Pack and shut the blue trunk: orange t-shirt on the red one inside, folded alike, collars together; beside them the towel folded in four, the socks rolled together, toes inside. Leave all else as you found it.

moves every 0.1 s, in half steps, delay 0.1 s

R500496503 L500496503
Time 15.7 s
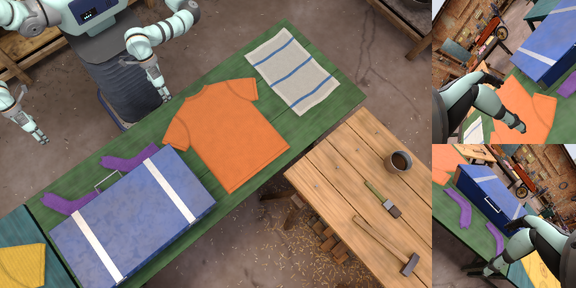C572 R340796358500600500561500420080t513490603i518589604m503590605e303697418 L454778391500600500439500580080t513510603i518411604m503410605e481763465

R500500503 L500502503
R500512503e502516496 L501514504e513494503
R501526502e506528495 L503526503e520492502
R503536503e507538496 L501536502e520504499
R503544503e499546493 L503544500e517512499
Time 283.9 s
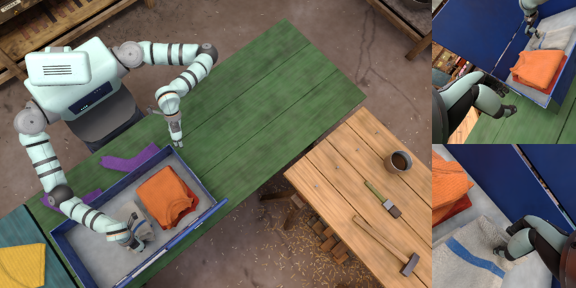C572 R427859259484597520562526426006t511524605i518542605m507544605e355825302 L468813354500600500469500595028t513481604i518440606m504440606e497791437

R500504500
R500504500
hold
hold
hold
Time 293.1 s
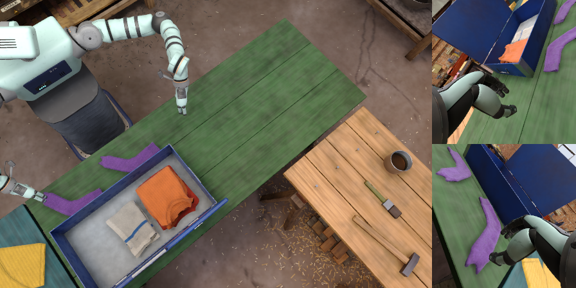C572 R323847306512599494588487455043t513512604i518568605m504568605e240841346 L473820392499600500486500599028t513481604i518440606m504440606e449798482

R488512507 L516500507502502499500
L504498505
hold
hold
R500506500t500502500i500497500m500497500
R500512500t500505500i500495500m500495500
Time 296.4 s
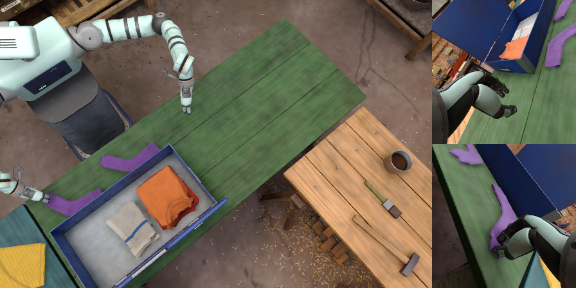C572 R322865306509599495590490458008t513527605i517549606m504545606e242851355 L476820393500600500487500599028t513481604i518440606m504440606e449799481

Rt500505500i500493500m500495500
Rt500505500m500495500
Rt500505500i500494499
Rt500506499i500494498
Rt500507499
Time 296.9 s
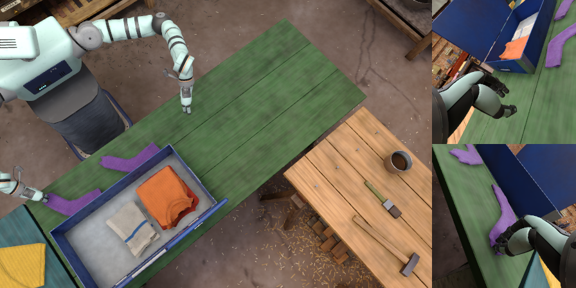C572 R322865306509599495590490458000t513531605i518543606m504540606e242851355 L476820393500600500487500599028t513481604i518440606m504440606e449799481

Rt500505499i500497499
Rt501513495i499493497m500495497
Rt502521491i498487494m501492495
Rt503524489i498484493m501491495
R500498500
hold
R500498500
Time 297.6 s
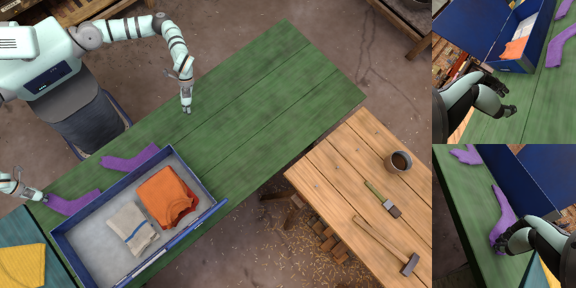C572 R322865306509599495590490458000t513532605i517541605m504539606e242851355 L476820393500600500487500599028t513481604i518440606m504440606e449799481

R500498500
R503498500
hold
R500498500
R502498499
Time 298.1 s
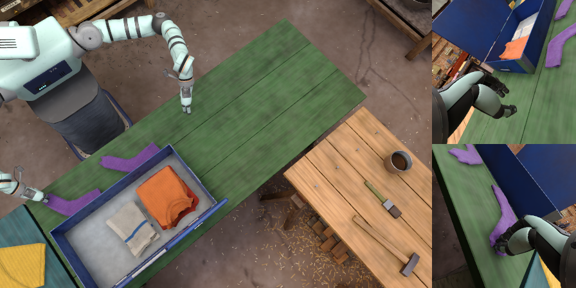C572 R323865306509599495590490458000t512532605i517541605m503539606e242851355 L476820393500600500487500599028t513481604i518440606m504440606e449799481

hold
R500498500
R500498500
R502498499
hold
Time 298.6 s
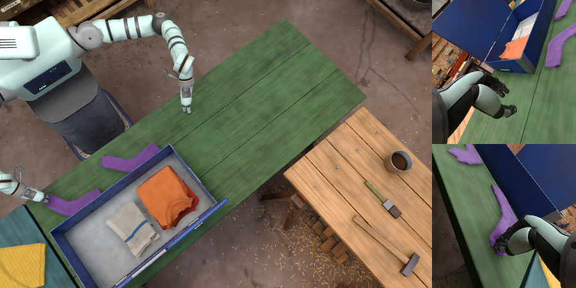C572 R324865305509599495590490458000t512532605i517541605m503539606e243851354 L476820393500600500487500599028t513481604i518440606m504440606e449799481

R501498502
hold
hold
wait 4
R500490500
R503480500
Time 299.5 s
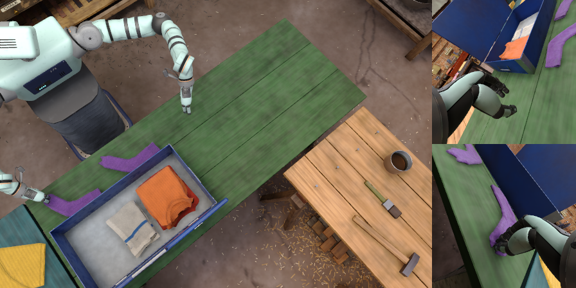C572 R324865305509599495590490458000t512532605i517541605m503539606e243851354 L476820393500600500487500599028t513481604i518440606m504440606e449799481

R506472500
R506468500501498502500
R506466500e509484474
R506464498
R507464499
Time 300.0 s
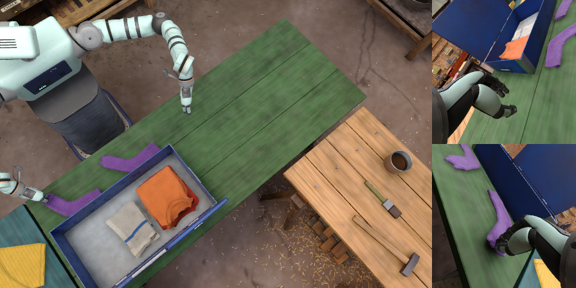C572 R326858305508600496591491459000t512532605i517541605m503539606e244847349 L476820393500600500487500599028t513481604i518440606m504440606e449799481

R506464500501498502500
R506466500
R506468500
R504472499501498502500
R503476500
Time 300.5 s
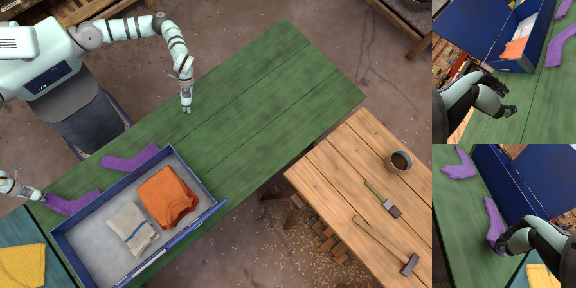C572 R328849305507600497591492459000t512532605i517541605m503539606e244841342 L476820393500600500487500599028t513481604i518440606m504440606e449799481

R500486500
hold
R498496501
hold
R501496502
R506484500e514498488
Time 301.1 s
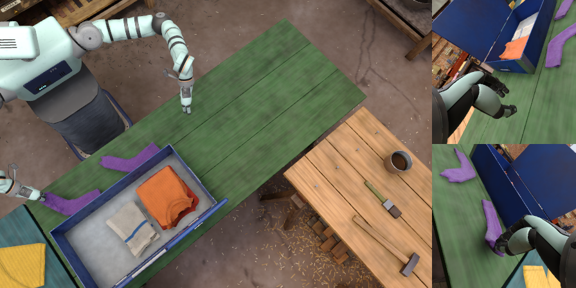C572 R328846304507600497591493460000t512532605i517541605m503539606e244838340 L476820393500600500487500599028t513481604i518440606m504440606e449799481

R512472498500498500500
R514466498498496501500
R514464498500494503500
R517462499501494502500
R518462500500496500500
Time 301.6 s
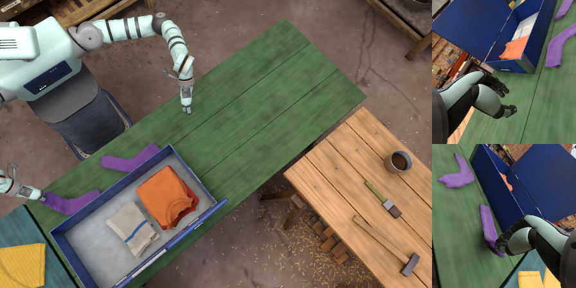C572 R332840304505600497593494463000t512532605i517541605m503539606e248833334 L476820393500600500487500599028t513481604i518440606m504440606e450799481

R520460502500496500500
R520458502500494500500
R521456500500494500500e531476474
R524456504500494500500
R524456506500494500500
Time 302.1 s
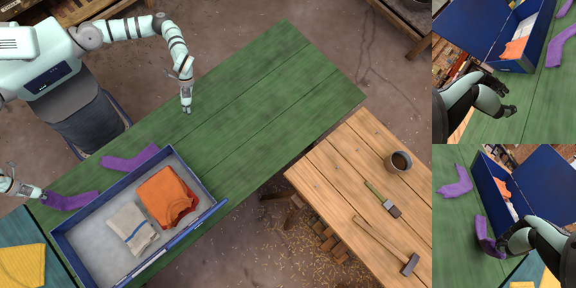C572 R338829303505600498594495467000t512532605i517541605m503539606e253825327 L476820393500600500487500599028t513481604i518440606m504440606e450799481

R524454506501494502500
R525454508501492502500
R526454509500492500500
R527452511500494500500
R526450512500494500500e543470482
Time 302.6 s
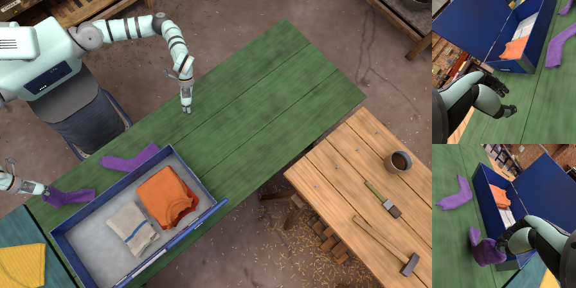C572 R345817305503600499596496474000t512532605i517541605m503539606e261815320 L476820393500600500487500599028t513481604i518440606m504440606e450799481

R528446515500492500500e546468483
R530444517501492502500e547462484
R531444518501492502500
R534444521500492500500
R535448523500492500500
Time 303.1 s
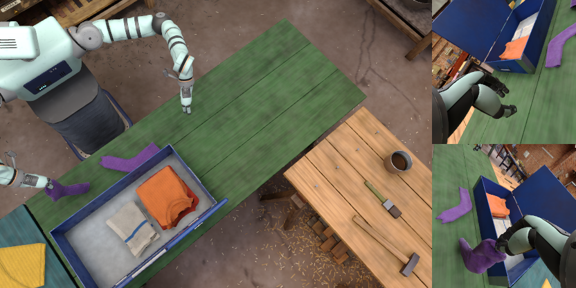C572 R354803309502600500598498481000t512532605i517541605m503539606e272804316 L476820393500600500487500599028t513481604i518440606m504440606e449799481

R535452523500492500500
R537460526500492500500
R537470526500494500500
R539478528500494500500e552488500
R543484529500494500500e557494502
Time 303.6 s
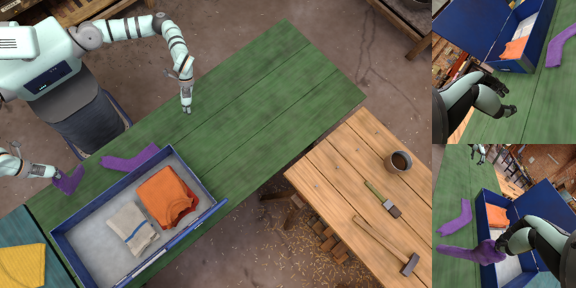C572 R365792315500600500599500488000t512532605i517541605m503539606e285794314 L476820393500600500487500599028t513481604i518440606m504440606e449799481

R545488532500494500500
R547488534499494498500
R548488535499496498500
R548490535502496499500
R546492537502494499500
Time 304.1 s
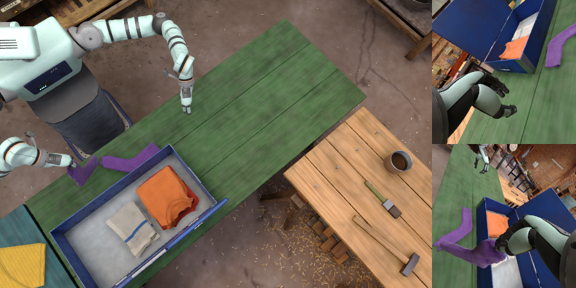C572 R378789324500600500600500493000t512532605i517541605m503539606e299791316 L476820393500600500487500599028t513481604i518440606m504440606e449799481

R548492535499494498500e555500516
R548494535499496498500e557500518
R545496535499496498500e549498519
R541496533502496499500e548500520
R540496532502496499500
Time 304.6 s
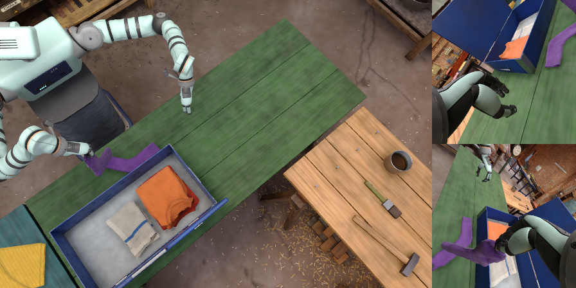C572 R392788334500600499600500498000t512532605i517541605m503539606e313789320 L476820393500600500487500599028t513481604i518440606m504440606e449799481

R539498530
R539496530499498498500 L497496500
R537498529499498498500
R536498530499496498500
R533498527
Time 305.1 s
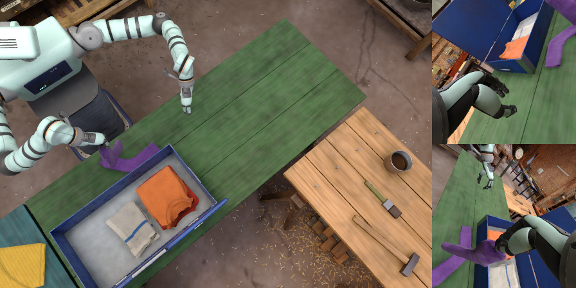C572 R404788342500600500600500500000t512532605i517541605m503539606e324787326 L476820393500600500487500599028t513481604i518440606m504440606e449799481

R532498526502498499500
R529498525
R529500525
R528500524499498498500
R526500522
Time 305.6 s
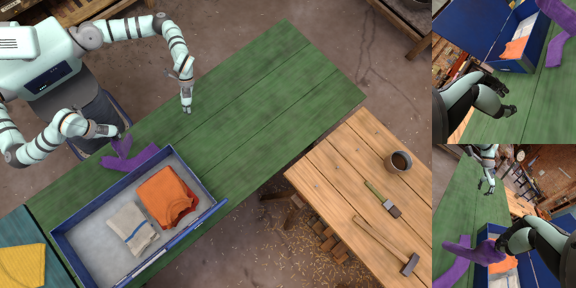C572 R414788349500600500600500502000t512532605i517541605m503539606e332785332 L476820393500600500487500599028t513481604i518440606m504440606e449799481

R525498521
R521498519502498499500
R510500512
R500498506499500498500
hold
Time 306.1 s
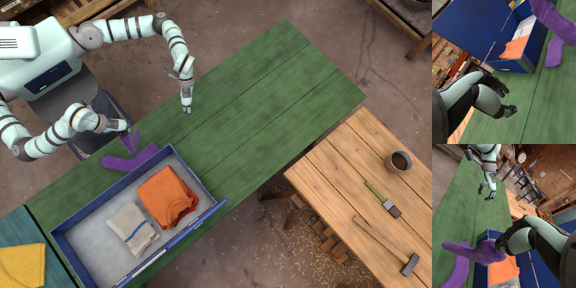C572 R421789354500600500600500504000t512532605i517541605m503539606e338784337 L476820393500600500487500599028t513481604i518440606m504440606e449799481

R494496500
hold
hold
hold
R494496500
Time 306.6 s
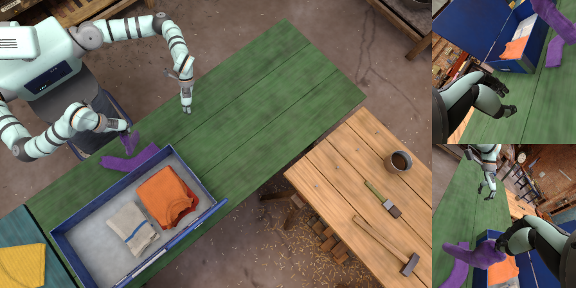C572 R421789354500600500600500504000t512532605i517541605m503539606e338784337 L476820393500600500487500599028t513481604i518440606m504440606e449799481

hold
hold
hold
hold
hold
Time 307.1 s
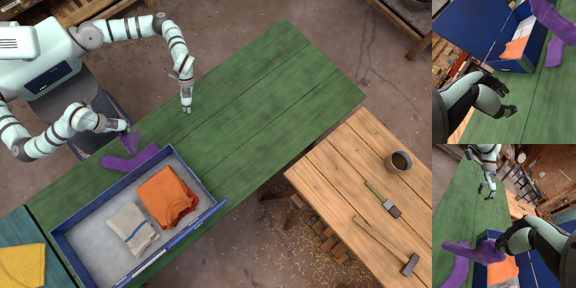C572 R421789354500600500600500504000t512532605i517541605m503539606e338784336 L476820393500600500487500599028t513481604i518440606m504440606e449799481

hold
hold
hold
hold
hold
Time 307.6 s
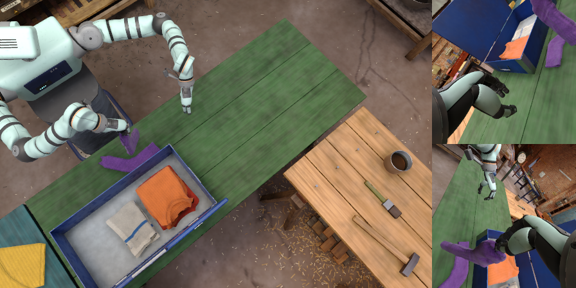C572 R421789354500600500600500504000t512532605i517541605m503539606e338784336 L476820393500600500487500599028t513481604i518440606m504440606e449799481

hold
hold
hold
hold
hold
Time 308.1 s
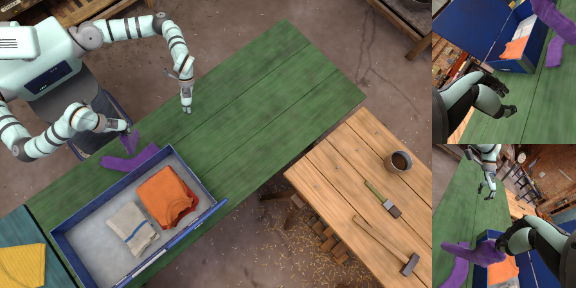C572 R421789354500600500600500504000t512532605i517541605m503539606e338784336 L476820393500600500487500599028t513481604i518440606m504440606e449799481

hold
R503500500500504500500
R509504498500510500500
R513506497500514500500
R516506497500516500500
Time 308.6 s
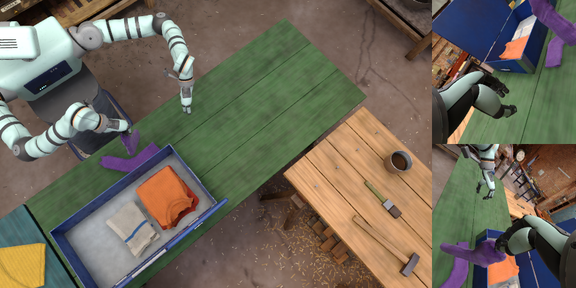C572 R422790354500600500600500500000t512532605i517541605m503539606e338784337 L476820393500600500487500599028t513481604i518440606m504440606e449799481

R517506499500518500500
R519508497499520498500
R520510499499520498500
R522510498500520500500
R520508496500522500500
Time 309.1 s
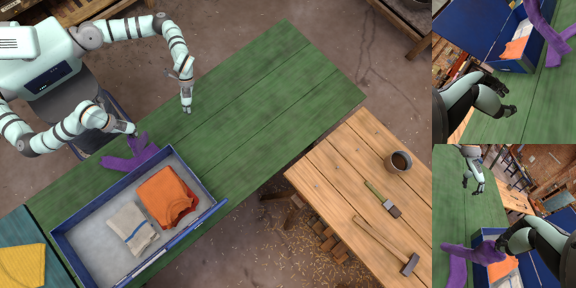C572 R428793353500600500598500483000t512532605i517541605m503539606e342783341 L476820393500600500487500599028t513481604i518440606m504440606e449799481

R520508496499522498500
R520510496499520498500
R519508497499518498500
R517508499499518498500
R516508500502518499500
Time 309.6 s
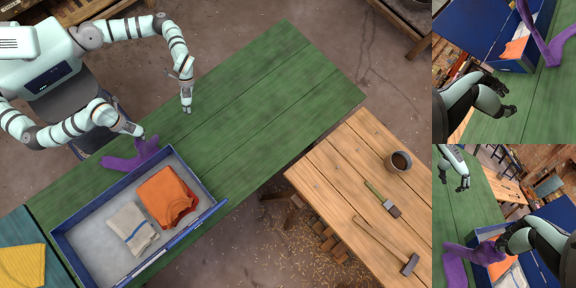C572 R435796352500600500593500464000t512532605i517541605m503539606e346781347 L476820393500600500487500599028t513481604i518440606m504440606e449799481

R513504497502516499500
R509504498499512498500
R503502500
hold
hold
